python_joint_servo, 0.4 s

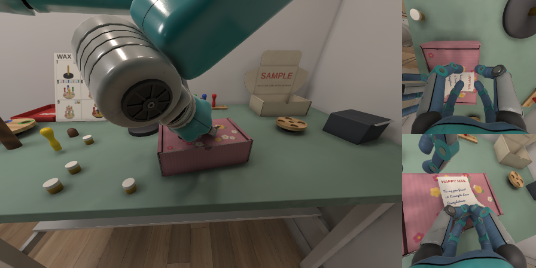R joints 101 8 -104 99 58 -97 -109, 449 -27 957, 71 -36 -61, -59 -77 -23, 2, tips 0 -7 123, 5 0 123, 0 8 124, -7 0 123. L joints 83 22 -65 67 82 -94 -65, 523 51 991, -1 0 -100, 58 82 -1, 33, tips 0 23 123, 23 0 123, 0 -23 123, -23 0 123. Torso joints 484. Base. Head -3 30. Camera 167 -5 1103, 86 -5 -50, -5 -100 0
right.servo_j([1.762, 0.144, -1.824, 1.725, 1.010, -1.700, -1.910])
right.gripper.move(0.002)
right.move_thumb(0.000, -0.007, 0.123)
right.move_index(0.005, 0.000, 0.123)
right.move_middle(0.000, 0.008, 0.124)
right.move_ring(-0.007, 0.000, 0.123)
left.servo_j([1.445, 0.385, -1.134, 1.174, 1.436, -1.648, -1.140])
left.gripper.move(0.033)
left.move_thumb(0.000, 0.023, 0.123)
left.move_index(0.023, 0.000, 0.123)
left.move_middle(0.000, -0.023, 0.123)
left.move_ring(-0.023, 0.000, 0.123)
torso.move(0.484)
base.move(0.000, 0.000, 0.000)
head.move(-0.053, 0.524)

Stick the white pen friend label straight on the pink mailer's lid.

right.servo_j([1.762, 0.142, -1.824, 1.721, 1.010, -1.698, -1.912])
right.gripper.move(0.000)
right.move_thumb(0.000, 0.002, 0.117)
right.move_index(-0.014, -0.001, 0.111)
right.move_middle(-0.002, -0.004, 0.117)
right.move_ring(0.005, -0.001, 0.115)
left.servo_j([1.456, 0.285, -1.149, 1.051, 1.413, -1.617, -1.162])
left.move_thumb(0.000, 0.022, 0.123)
left.move_index(0.023, 0.000, 0.122)
